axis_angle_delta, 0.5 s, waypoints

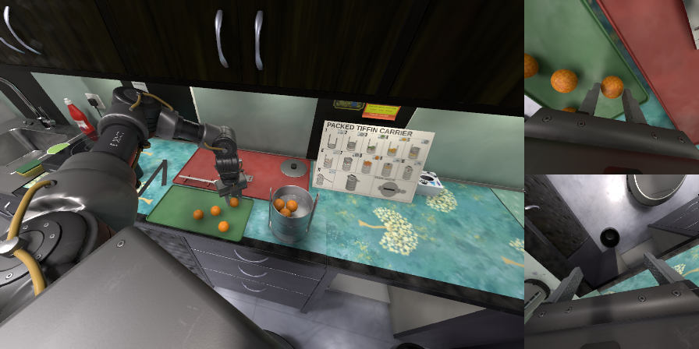R 355 -523 327, 0 0 -100, 0 100 0, 110. L 469 407 40, 0 0 -100, 86 -51 0, 40. Base. Head 33 44. Camera 119 44 663, 61 39 -69, 54 -84 0

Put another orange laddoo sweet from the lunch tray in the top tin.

right position: 0.0 0.0 0.0
left position: 0.1 -0.3 1.4; rotation: 0.02 0.08 -1.00 0.5; gripper: 3.3
base: 0.0 0.0 0.0
